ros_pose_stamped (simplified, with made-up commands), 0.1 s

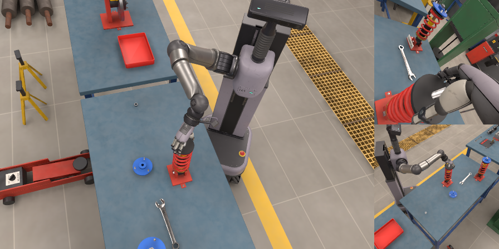R 561 -209 292, 2 9 -100, 90 -43 -2, 77, tips 13 -8 104, 18 80 106, 3 83 105, -10 79 103. Base. Camera 1149 -145 1349, -55 -7 -83, -26 96 9
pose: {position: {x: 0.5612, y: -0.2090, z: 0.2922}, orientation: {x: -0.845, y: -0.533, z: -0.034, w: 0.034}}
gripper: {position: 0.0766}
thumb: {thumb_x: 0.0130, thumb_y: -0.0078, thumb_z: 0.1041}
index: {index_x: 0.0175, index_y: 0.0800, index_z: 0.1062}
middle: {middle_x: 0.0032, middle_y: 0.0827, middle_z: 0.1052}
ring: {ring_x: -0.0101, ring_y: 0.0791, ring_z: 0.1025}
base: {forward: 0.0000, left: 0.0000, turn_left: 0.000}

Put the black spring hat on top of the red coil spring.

pose: {position: {x: 0.5610, y: -0.2088, z: 0.2864}, orientation: {x: -0.845, y: -0.533, z: -0.034, w: 0.034}}
gripper: {position: 0.0617}
thumb: {thumb_x: 0.0115, thumb_y: 0.0152, thumb_z: 0.1072}
index: {index_x: 0.0179, index_y: 0.0684, index_z: 0.1072}
middle: {middle_x: 0.0039, middle_y: 0.0714, middle_z: 0.1052}
ring: {ring_x: -0.0093, ring_y: 0.0759, ring_z: 0.1026}
base: {forward: -0.0001, left: -0.0002, turn_left: 0.000}
